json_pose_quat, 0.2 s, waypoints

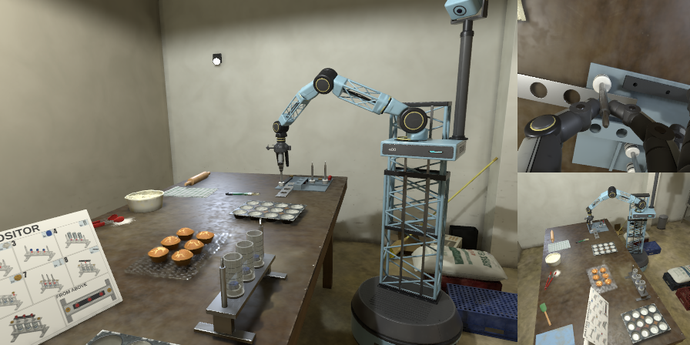R 126 -796 140, 0 -1 -100, -88 -47 0, 7, tips 0 -16 175, 30 113 166, 0 15 177, -30 108 170. Base. Camera 1960 487 566, -76 -62 -20, -62 78 -3
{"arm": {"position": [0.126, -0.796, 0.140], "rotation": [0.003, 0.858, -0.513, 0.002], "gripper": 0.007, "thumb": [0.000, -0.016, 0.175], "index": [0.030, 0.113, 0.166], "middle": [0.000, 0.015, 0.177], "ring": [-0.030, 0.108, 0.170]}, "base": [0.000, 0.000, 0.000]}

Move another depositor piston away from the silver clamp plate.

{"arm": {"position": [0.123, -0.785, 0.167], "gripper": 0.000, "thumb": [0.000, 0.003, 0.166], "index": [0.030, 0.105, 0.171], "middle": [0.000, -0.015, 0.162], "ring": [-0.030, 0.109, 0.169]}}
